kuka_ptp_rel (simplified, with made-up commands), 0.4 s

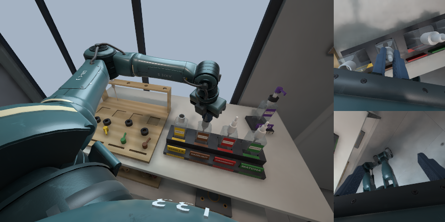R joints 141 74 -111 114 -66 110 -118, 339 -351 1151, 0 0 -100, -34 -94 0, 110. L joints 96 47 -95 114 -104 77 60, 481 167 987, 34 -5 -94, -15 -99 0, 14. Torso joints 397. Base. Head 39 40. Camera 95 54 1334, 59 48 -65, 64 -77 0

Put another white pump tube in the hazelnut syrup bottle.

L: PTP_REL {A1 -0.04, A2 -0.01, A3 -0.03, A4 0.12, A5 -0.18, A6 -0.04, A7 0.17}
L: GRIP(0.2)
